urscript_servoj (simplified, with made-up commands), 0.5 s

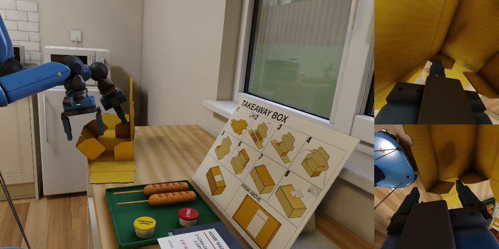R joints -27 -1 108 -6 -99 -56, 425 -67 97, 17 -3 -98, 97 -15 18, 94. L joints -10 9 90 -5 -73 -80, 588 144 86, 46 0 -89, -89 1 -46, 0. Torso joints 757. Base. Camera 373 -1097 417, 37 89 -26, 93 -36 7
right: servoj([-0.4669, -0.0182, 1.8875, -0.1053, -1.7272, -0.9704])
right: rq_move(0)
left: servoj([-0.1733, 0.1623, 1.5720, -0.0830, -1.2699, -1.4011])
left: rq_move(255)
set_torso([0.757])
set_base([0.000, 0.000, 0.0000])

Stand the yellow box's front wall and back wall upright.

right: servoj([-0.4188, 0.0393, 1.7594, -0.0957, -1.6531, -1.0100])
left: servoj([-0.1700, 0.1676, 1.5327, -0.0740, -1.2596, -1.4034])
set_base([0.000, 0.000, -0.0002])
